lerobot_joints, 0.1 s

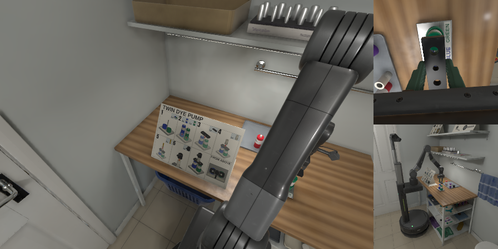R joints 11 40 99 0 41 -102, 477 -147 148, 0 0 -100, -100 -1 0, 33. Torso joints 534. Base. Head 29 43. Camera -96 39 781, 64 35 -68, 48 -88 0
{"j1.pos": 11.0, "j2.pos": 39.9, "j3.pos": 99.0, "j4.pos": 0.1, "j5.pos": 41.2, "j6.pos": -101.8, "grip.pos": 30, "t1.pos": 534.2, "forward.pos": 0.0, "left.pos": 0.0, "turn_left.pos": 0.0, "pan.pos": 28.5, "tilt.pos": 42.9}

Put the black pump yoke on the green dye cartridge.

{"j1.pos": 11.0, "j2.pos": 40.8, "j3.pos": 99.2, "j4.pos": 0.2, "j5.pos": 40.1, "j6.pos": -101.8, "grip.pos": 16, "t1.pos": 534.2, "forward.pos": 0.2, "left.pos": 0.2, "turn_left.pos": 0.0, "pan.pos": 28.6, "tilt.pos": 42.9}
